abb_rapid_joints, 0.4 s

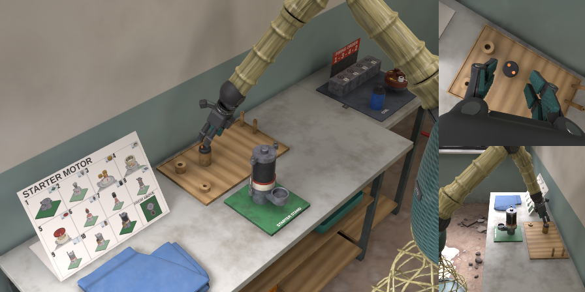R joints 137 18 0 104 -68 -21 -102, 809 -405 150, 35 -21 -91, -50 -86 1, 65. Torso joints 614. Camera 689 1177 1358, 4 -78 -62, -100 -5 0
MoveAbsJ [137.2,17.7,-0.2,103.9,-68.4,-20.8,-101.8], vmax, fine, tool0;
g_MoveTo 65.0;
Set_torso [613.9];

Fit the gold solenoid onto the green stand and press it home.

MoveAbsJ [135.5,17.3,-0.8,103.2,-69.3,-19.0,-101.3], vmax, fine, tool0;
